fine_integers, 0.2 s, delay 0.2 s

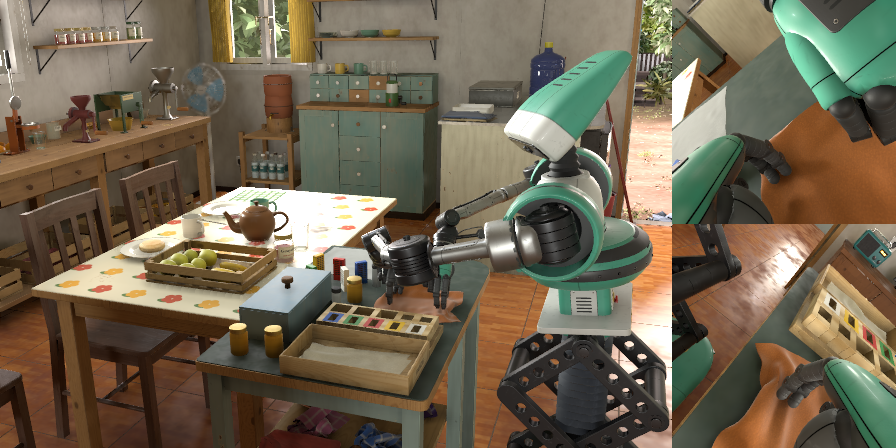R 357 -169 823, 1 0 -100, -5 100 0, 60, tips 15 9 125, 24 84 126, 7 84 125, -10 40 66, -21 39 60. L 495 -153 823, -1 0 -100, -3 100 0, 60, tips 15 -10 125, 24 -84 125, 6 -84 126, -10 -40 66, -21 -39 60. Base. Camera -79 1595 1594, 38 -88 -29, -92 -39 -2
35654,-16874,82268,-777,31334,-47,6034,1463,880,12475,2368,8417,12557,657,8411,12544,-984,4034,6558,-2146,3933,5982,49468,-15263,82275,539,-31297,-22,5955,1456,-975,12464,2357,-8424,12549,599,-8437,12550,-963,-4002,6590,-2094,-3925,5974,0,0,0

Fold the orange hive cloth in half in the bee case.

35528,-16876,81368,-771,31326,-50,6047,1469,880,12477,2364,8420,12560,653,8429,12546,-990,4031,6547,-2120,3926,5944,49442,-15243,81341,544,-31319,-29,5996,1460,-952,12462,2354,-8445,12549,594,-8464,12557,-968,-3992,6582,-2068,-3929,5986,3,-5,3
